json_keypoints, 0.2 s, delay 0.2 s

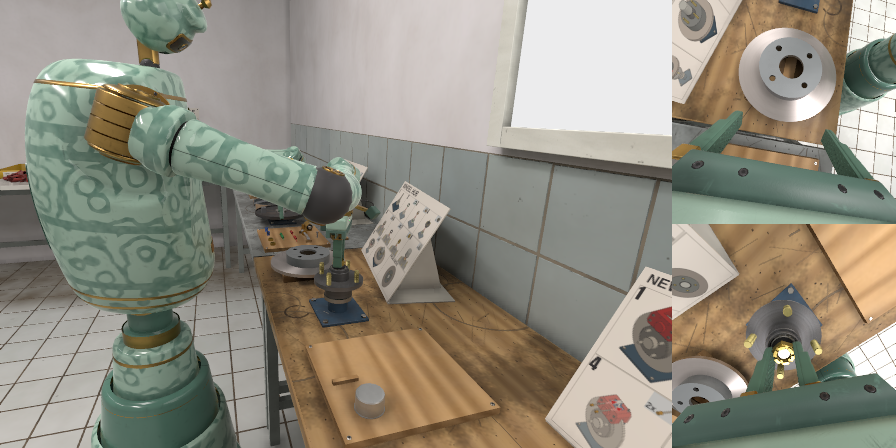R 449 -39 128, 0 1 -100, -43 -90 0, 26. L 428 388 136, 1 -48 -88, -100 -1 -1, 110. Base. Camera 190 -911 479, 27 92 -27, 96 -27 2
{"right": {"points": [449.5, -39.6, 247.9, 459.2, -18.1, 128.0, 439.4, -59.6, 127.8]}, "left": {"points": [426.5, 446.2, 241.6, 363.1, 387.5, 135.9, 493.0, 389.4, 136.9]}, "base": [0.0, 0.0, 0.000]}

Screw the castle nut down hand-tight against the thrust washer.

{"right": {"points": [449.5, -40.7, 248.6, 460.4, -23.3, 128.8, 438.8, -54.7, 128.3]}, "left": {"points": [426.2, 446.0, 241.6, 362.9, 387.4, 135.9, 492.8, 389.2, 136.9]}}
